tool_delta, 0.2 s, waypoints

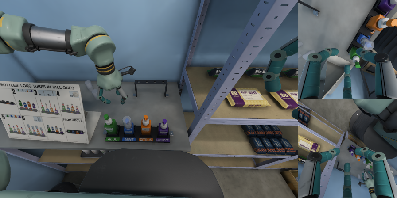R 227 132 118, 0 100 0, -100 0 -5, 45, tips 0 -31 147, 26 15 146, -26 15 146. L -144 389 339, 0 100 2, 84 0 -54, 53, tips 0 34 147, 30 -17 147, -30 -17 147. Base. Camera 1447, 0 76 65, 100 0 0

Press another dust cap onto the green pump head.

R499500500500500500501i500500500m500500500 L541376533500500488500i500500500m500500500 B500500501
